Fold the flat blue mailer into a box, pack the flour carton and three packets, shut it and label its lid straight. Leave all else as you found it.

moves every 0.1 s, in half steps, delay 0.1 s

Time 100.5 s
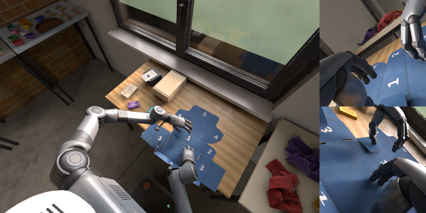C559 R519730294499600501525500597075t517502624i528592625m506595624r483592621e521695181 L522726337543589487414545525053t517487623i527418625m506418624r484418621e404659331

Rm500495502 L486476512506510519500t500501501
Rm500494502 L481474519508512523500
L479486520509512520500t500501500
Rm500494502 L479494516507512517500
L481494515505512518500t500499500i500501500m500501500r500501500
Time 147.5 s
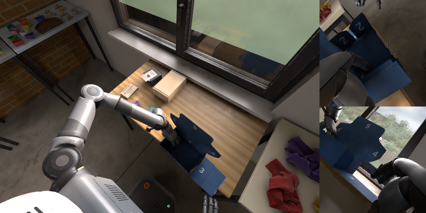C559 R539730234523570568519428567092t517492623i529601625m506601624r483601621e496653128 L496731322497600504427495568066t517494623i527412625m506412624r484412621e413627339

hold
hold
R510542481507512501500 Li500501501
R516574462516522500500 Lm500484502
R511556469512516500500
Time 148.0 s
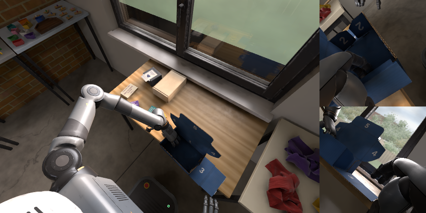C559 R540733232525568569521427565092t517492623i529601625m506601624r483601621e495655129 L497731322497600504427495568066t517494623i527411624m506412624r484412621e414627339

R506520490
Li500502500
hold
R505510504
R513546507500502500500
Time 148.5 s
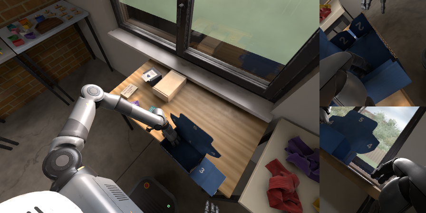C559 R541740228530564570525423559092t517492623i529601625m506601624r483601621e493660132 L497731322497600504427495568066t517494623i527411625m506412624r484412621e414627339

R522578511 Lm500483501
R526562522 Li500503500
R524526532498502501500
R524508535 Lm500483502
R523498533498500501500 Li500503501m500482502
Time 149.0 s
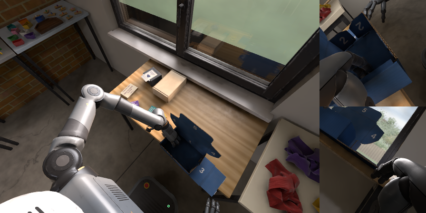C559 R546751233531564570526423558092t517492623i529601625m506601624r483601621e497670140 L497731322497600504427495568066t517494623i527411624m506413624r484412621e414627339

R521462523495492503500
R519424515491480505500t500502500i500498500m500498500r500498500 Li500504501
R516410516489468504500t500504501e573426449
R512414526487458505500t500510502i500495501m500497500r500496500
R509420538487454505500t500518502i499491501m500494500
